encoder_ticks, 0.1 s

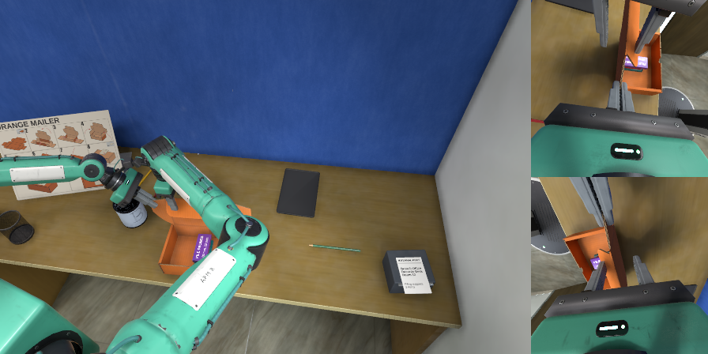R joints 67 5 -79 74 65 -92 -39, 608 69 201, 0 -2 -100, 96 27 0, 50. L joints 57 51 -81 101 95 -39 -40, 578 144 179, 17 -68 -71, -96 -26 2, 2. Torso joints 751. Base. Camera 107 -496 1094, 58 29 -76, 41 -91 -4
2812,2099,1147,2889,2787,998,1609,50,2699,2630,1123,3192,3129,1607,1591,2,751,0,0,2048

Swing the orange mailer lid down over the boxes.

2817,2107,1151,2910,2789,989,1619,77,2699,2629,1122,3192,3130,1606,1589,0,752,0,0,2048
